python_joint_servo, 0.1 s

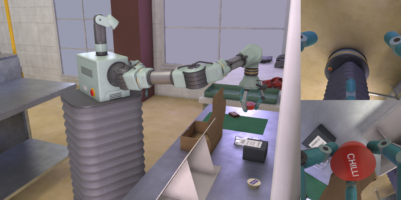R joints 110 71 -97 66 -136 129 -11, 447 -613 350, 0 0 -100, -75 66 0, 46, tips 0 -29 146, 29 18 146, -25 15 145. L joints 72 56 -85 63 -121 91 -33, 532 500 104, 0 0 -100, 97 -23 0, 106, tips 0 61 147, 53 -31 147, -53 -31 147. Torso joints 454. Base. Camera -650 -1498 846, 51 80 -32, 83 -55 -3
right.servo_j([1.918, 1.247, -1.698, 1.144, -2.368, 2.256, -0.193])
right.gripper.move(0.046)
right.move_thumb(0.000, -0.029, 0.146)
right.move_index(0.029, 0.018, 0.146)
right.move_middle(-0.025, 0.015, 0.145)
left.servo_j([1.255, 0.983, -1.490, 1.102, -2.111, 1.580, -0.576])
left.gripper.move(0.106)
left.move_thumb(0.000, 0.061, 0.147)
left.move_index(0.053, -0.031, 0.147)
left.move_middle(-0.053, -0.031, 0.147)
torso.move(0.454)
base.move(0.000, 0.000, 0.000)

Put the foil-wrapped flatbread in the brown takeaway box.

right.servo_j([1.917, 1.245, -1.698, 1.143, -2.368, 2.256, -0.192])
right.gripper.move(0.031)
right.move_thumb(0.000, -0.026, 0.145)
right.move_index(0.024, 0.015, 0.145)
right.move_middle(-0.021, 0.013, 0.144)
left.servo_j([1.255, 0.980, -1.490, 1.096, -2.110, 1.579, -0.579])
left.gripper.move(0.107)
base.move(0.005, 0.022, -0.089)
